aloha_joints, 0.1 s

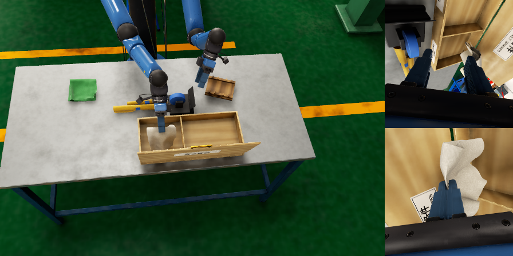R joints -19 63 40 -17 -62 -66, 856 -7 1044, 70 -4 -72, -72 4 -70, 4. L joints 8 35 106 28 -110 -87, 654 200 1079, 51 -37 -78, 84 1 54, 54. Torso joints 636. Base. Camera 1534 -88 2312, -46 15 -88, 18 98 8
[0.143, 0.619, 1.858, 0.484, -1.916, -1.522, 0.57, -0.336, 1.097, 0.705, -0.302, -1.087, -1.144, 0.04, 0.636, 0.000, 0.000, 0.000]

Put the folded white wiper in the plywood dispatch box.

[0.143, 0.619, 1.859, 0.484, -1.916, -1.522, 0.57, -0.335, 1.103, 0.640, -0.337, -0.980, -1.108, 0.00, 0.636, 0.000, 0.000, 0.000]
